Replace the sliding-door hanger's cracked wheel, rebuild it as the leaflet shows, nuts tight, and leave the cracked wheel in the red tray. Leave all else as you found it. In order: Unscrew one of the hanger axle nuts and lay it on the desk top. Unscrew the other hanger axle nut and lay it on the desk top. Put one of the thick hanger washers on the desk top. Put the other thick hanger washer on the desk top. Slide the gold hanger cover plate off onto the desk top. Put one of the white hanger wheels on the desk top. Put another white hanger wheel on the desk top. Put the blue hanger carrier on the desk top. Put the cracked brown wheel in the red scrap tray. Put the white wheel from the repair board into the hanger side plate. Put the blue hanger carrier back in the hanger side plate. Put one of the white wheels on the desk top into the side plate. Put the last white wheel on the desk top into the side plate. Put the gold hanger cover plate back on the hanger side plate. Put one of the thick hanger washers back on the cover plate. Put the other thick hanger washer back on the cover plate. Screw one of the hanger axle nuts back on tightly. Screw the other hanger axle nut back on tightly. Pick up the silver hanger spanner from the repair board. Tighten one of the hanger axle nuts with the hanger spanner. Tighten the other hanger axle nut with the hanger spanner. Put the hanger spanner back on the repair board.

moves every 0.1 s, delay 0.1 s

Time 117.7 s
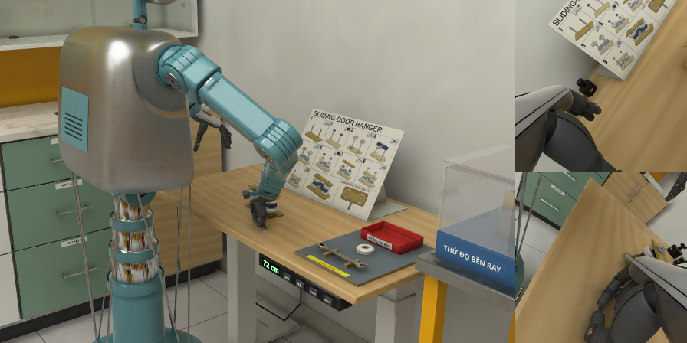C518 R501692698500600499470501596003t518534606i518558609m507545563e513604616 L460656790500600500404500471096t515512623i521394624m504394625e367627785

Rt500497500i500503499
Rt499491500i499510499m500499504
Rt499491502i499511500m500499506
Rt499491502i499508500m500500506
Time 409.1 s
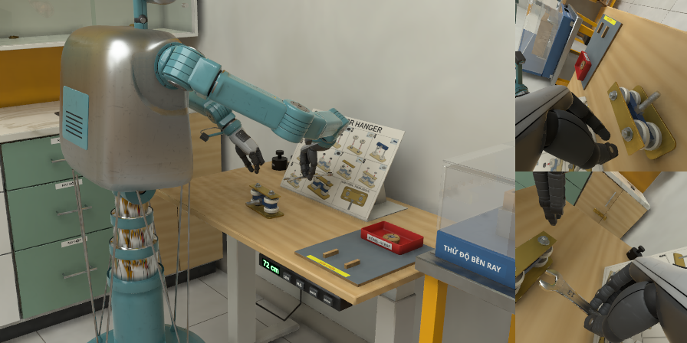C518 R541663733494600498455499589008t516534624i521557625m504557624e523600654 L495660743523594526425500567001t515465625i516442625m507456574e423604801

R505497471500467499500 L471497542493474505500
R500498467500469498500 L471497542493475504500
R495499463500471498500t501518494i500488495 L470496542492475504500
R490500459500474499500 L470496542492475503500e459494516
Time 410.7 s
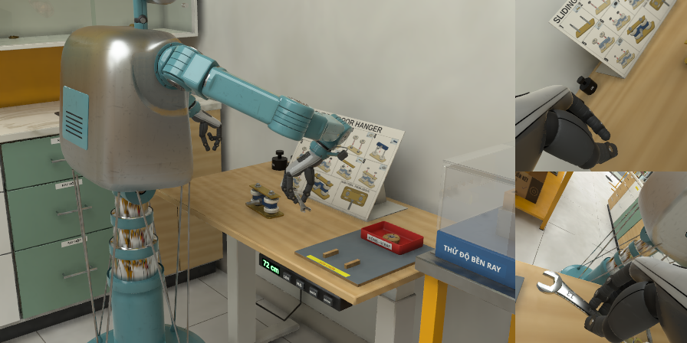C518 R530661676500600500401500488008t515534624i522557625m504558625e521591626 L459656791500600500405500470000t515465624i516442625m507456574e371597818

R500500500
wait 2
R500499500
R499498500
hold
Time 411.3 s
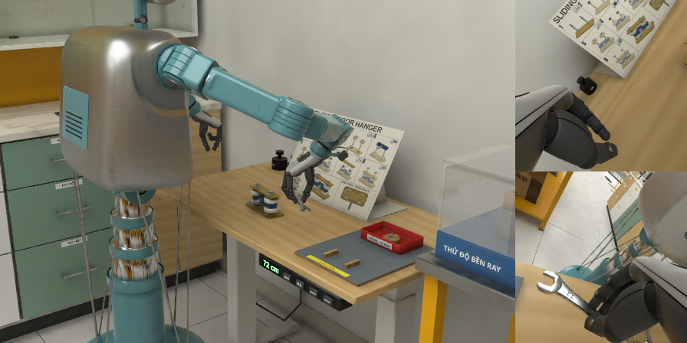C518 R530661676499600500401499487008t515534624i522557625m504558625e521592626 L459656791500600500405500470000t515465624i516442625m507456574e371597818

hold
hold
Rt503519494i498489496 B499497500
B496487500
B491472501
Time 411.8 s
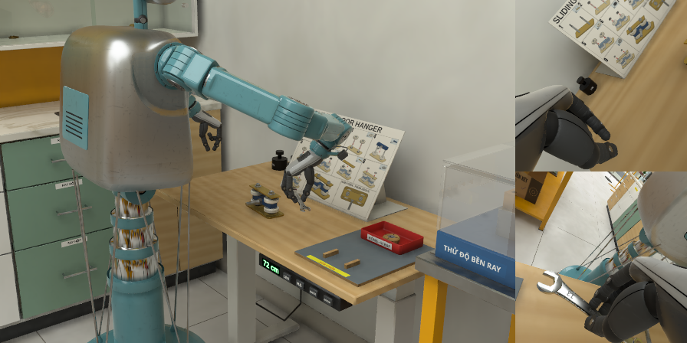C518 R530661676499600500401499487008t515534624i522557625m504558625e521591625 L459656791500600500405500470000t515465624i516442625m507456574e372597817

B487459502
B485451502
B484446501
B483446501
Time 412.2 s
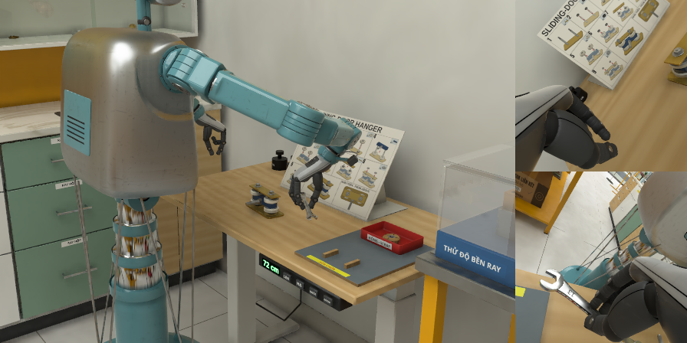C518 R536661660499600500401500487008t516535624i521558625m504558625e527591610 L464656775500600500405500470000t515465624i516442625m507456574e377597801

B484451502
R500500500 B487459502
B491470501
B495484500
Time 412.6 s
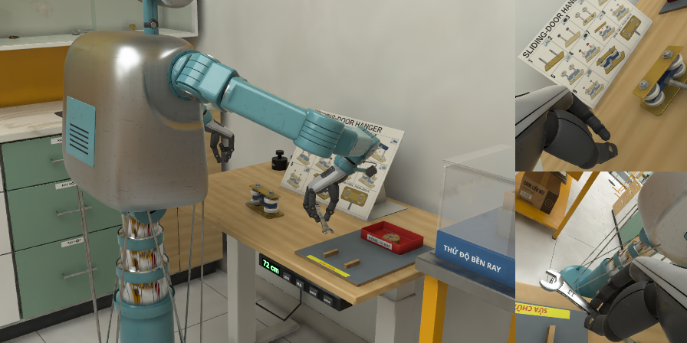C518 R544661638499600501401499487008t516535624i521558625m504558625e535591588 L472656753500600501405500469000t515465624i516442625m507456574e384597780

hold
L499501502499500500500
hold
hold
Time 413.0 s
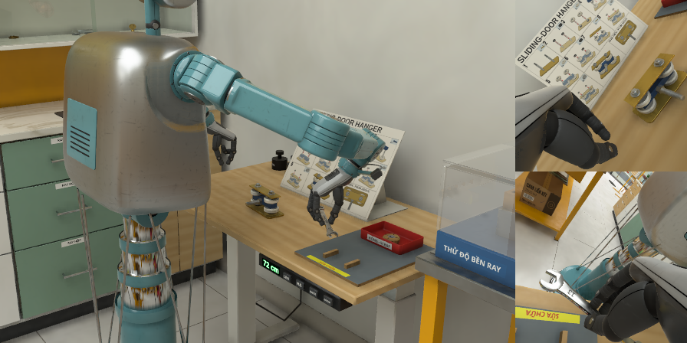C518 R545661635499600500401499487008t516535624i521558625m504558625e537591584 L473656749500600500405500469000t515465624i516442625m507456574e386597776

L500499499
hold
Rt501518493m500495498
hold
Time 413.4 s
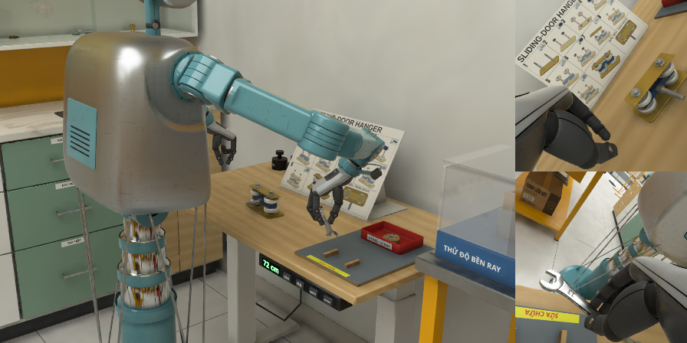C518 R545661635499600500401499487008t516535624i521558625m504558625e537591585 L473656750499600500405499469000t515465624i516442625m507456574e385597776

hold
R510501497498486499500
R519505494497472497500
R523513494496467497500
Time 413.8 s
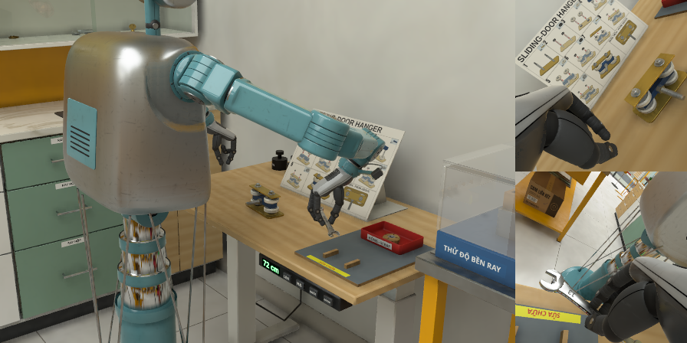C518 R547661634500600499402500479008t515535624i521558625m504558625e537592586 L473656749499600500405499469000t515465624i516442625m507456574e386597776

R521523493496469497500
R514532495498478497500
R507536497499488498500
R503524499499495498500
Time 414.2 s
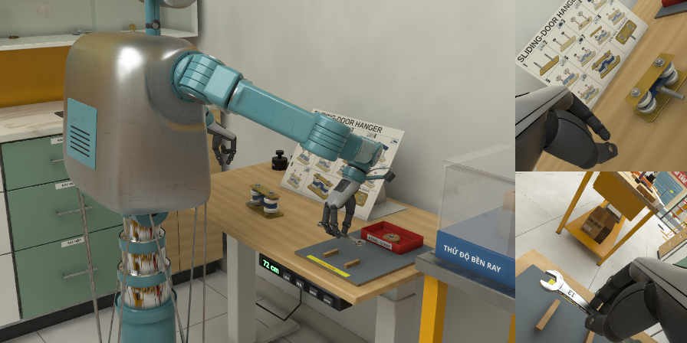C518 R555670632505600496419502442008t515535624i521558625m504558625e539596596 L473656749499600500405499469000t515465624i516442625m507456574e386597776

hold
hold
R500500500
R500502500
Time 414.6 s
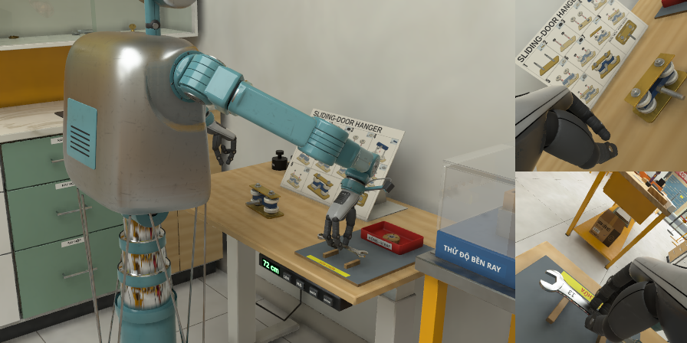C518 R556676631506600496422502438008t515535624i521558625m504558625e538598598 L473656749499600500405499469000t515465624i516442625m507456574e386597776

R501510500499500502500
R502518500499501503500
R501518501
R500512500
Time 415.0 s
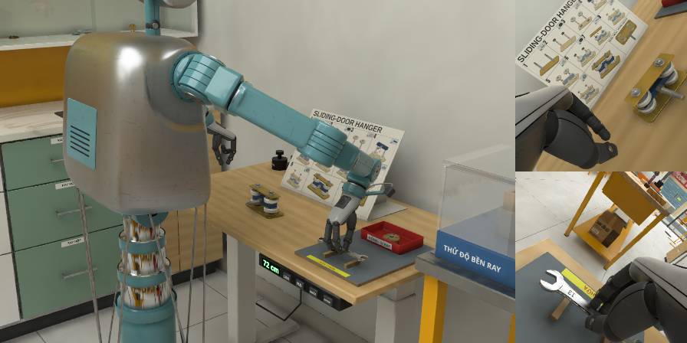C518 R556681631504600495421500438008t515535624i521558625m504558625e538601601 L473656749499600500405499469000t515465624i516442625m507456574e385597776

R500506500
R500502500
hold
hold
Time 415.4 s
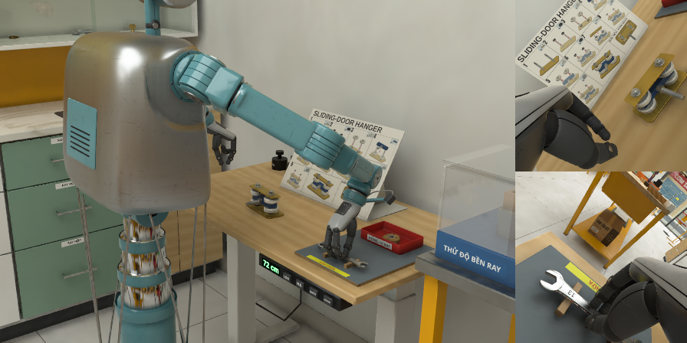C518 R556684632504600495421500439008t515535624i521558625m504558625e537602603 L473656749499600500405499469000t515465624i516442625m507456574e386597776

Rt501513495i500490496m501496498 L494493508t500503500i500497500
R500497500500500501500t500504499i500497499m500499500 L488485515t500508500i499491500
R500482500502500502500t500499500i500501500m500501500 L486482519t500514500i499486500
R501467500503501502500t500499500i499502500 L487483518t500517500i499483500
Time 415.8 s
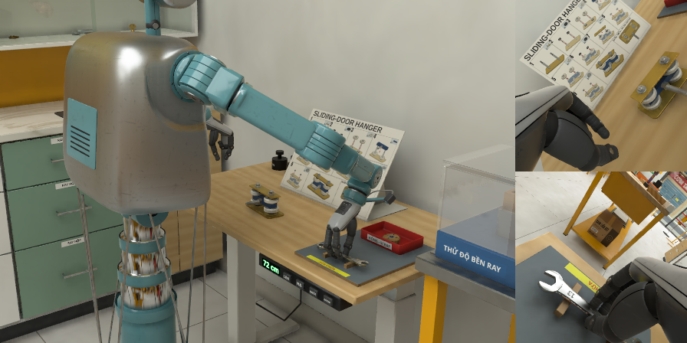C518 R556683632503600495421499439010t515534624i521558625m504559625e537602603 L470652753500600500405499469008t515469625i516437625m507456574e382593776

R499458502503508502500t500499500i500502500m500502500e506479481 L492489510t500515500i500485500
R496455505503517502500t500498500i500502500m500503500e505479481 L497496503
R493455510502528502500t500495500i500506500m500506500e502482479 L500500501
R490455513501538501500t500489500i500511500m500511500e500484477
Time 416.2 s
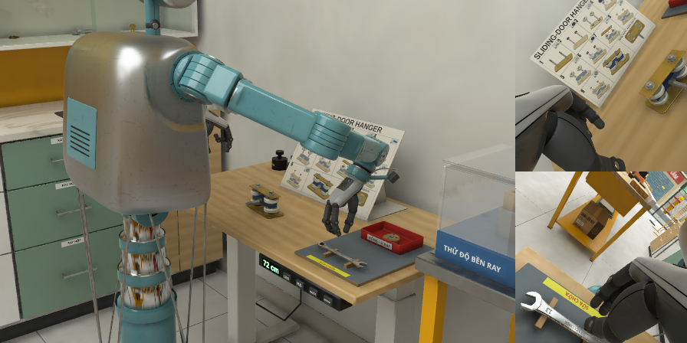C518 R555665633501600500412500453014t515532624i521561625m504562625e539594595 L467648757500600500405499469032t515485625i515421625m507456574e377588777

R489456515500543501500i500511500m500510500
R489459515500541501500
R493475509500526501500
R498491504500511501500
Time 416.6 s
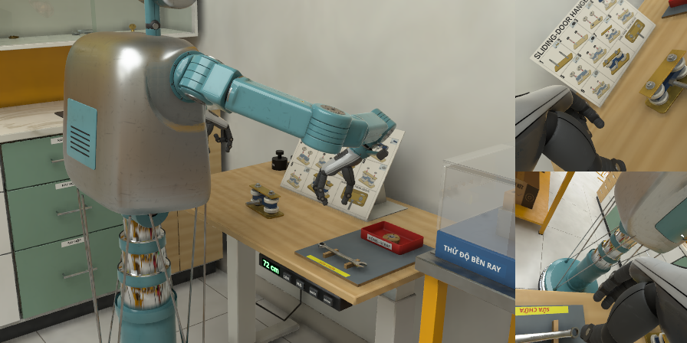C518 R551647639500600500400500508035t514522624i521572625m504572625e538588585 L467648757500600500405499469033t515486625i515420625m507456574e377588777

hold
Rt501499500
hold
hold
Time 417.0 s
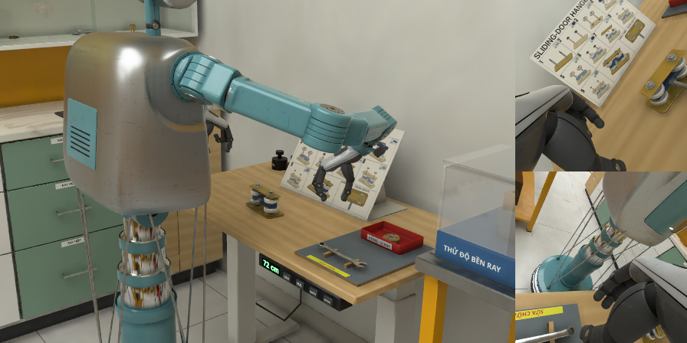C518 R550646639500600500401500513036t515521624i521573625m504572625e538587583 L467649757499600500405499469033t515486625i515420625m507456574e377588777

hold
hold
hold
hold
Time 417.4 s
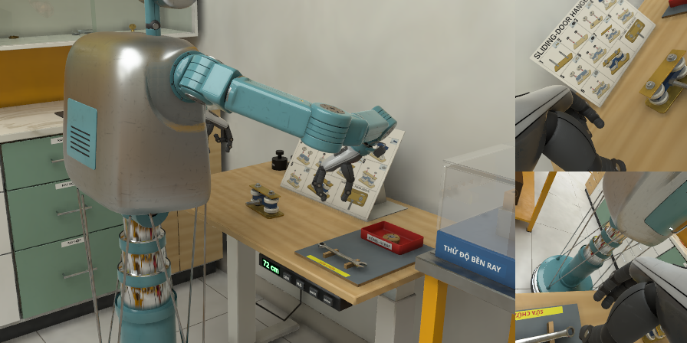C518 R550647639499600500401499513037t515521624i521573625m504572625e538587583 L467649757499600500405499469033t515486625i515420625m507456574e377588777

hold
hold
hold
hold
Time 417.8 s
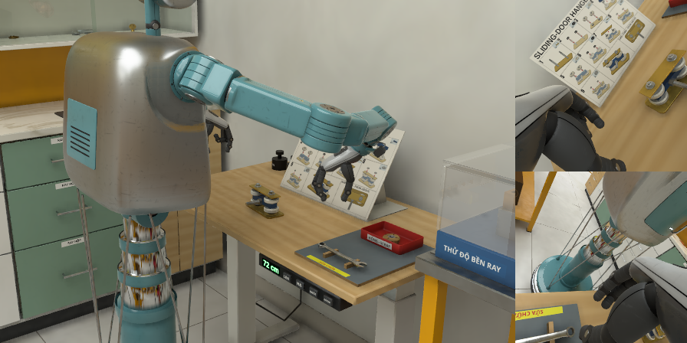C518 R550647639499600500401499513037t515521624i521573625m504572625e538587583 L467649757499600500405499469033t515486625i515420625m507456574e377588777

done
